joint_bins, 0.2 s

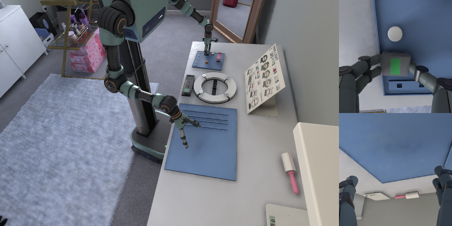R joints -13 10 101 9 -54 -88, 470 -289 137, 55 0 -83, 0 100 0, 126, tips 0 -75 146, 12 74 147, -12 74 147. L joints -24 48 63 62 -50 71, 209 601 32, 0 0 -100, 12 -99 0, 43, tips 0 30 145, 12 -30 146, -12 -30 146. Torso joints 880. Base. Camera 736 -881 1121, -35 53 -77, 88 47 -8

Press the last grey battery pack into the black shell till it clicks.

128 128 128 128 128 128 255 128 128 128 128 128 128 128 128 128 128 128 129 128 128 128 56 128 128 128 128 128 128 128 128 128 128 128 128 128
